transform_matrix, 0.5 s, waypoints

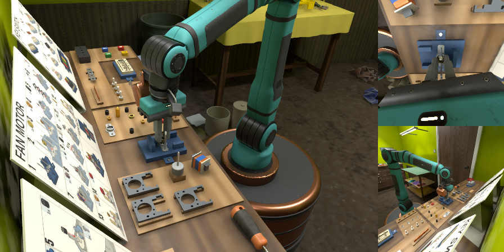R 603 132 43, 0 0 -100, 100 4 0, 16. Camera 965 728 565, -49 -66 -57, -82 56 7
matrix: -0.038 0.999 0.000 0.603 0.999 0.038 0.003 0.132 0.003 0.000 -1.000 0.043; gripper: 0.016

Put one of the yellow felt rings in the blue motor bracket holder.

matrix: 0.272 0.962 -0.001 0.603 0.962 -0.272 0.003 0.132 0.002 -0.002 -1.000 0.036; gripper: 0.011
